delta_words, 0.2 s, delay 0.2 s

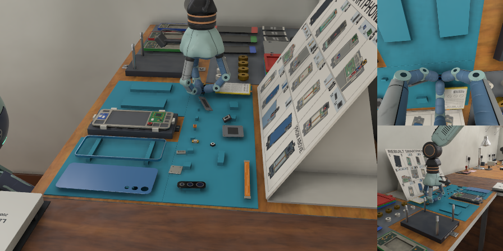R 28 389 884, 1 100 0, 66 -1 75, 9, tips 0 -13 132, 10 6 133, -11 6 132. Base. Camera 399, 0 47 88, 100 0 0

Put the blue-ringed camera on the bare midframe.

R up 8 close 9t500502499i498499498m502499498 B500500500
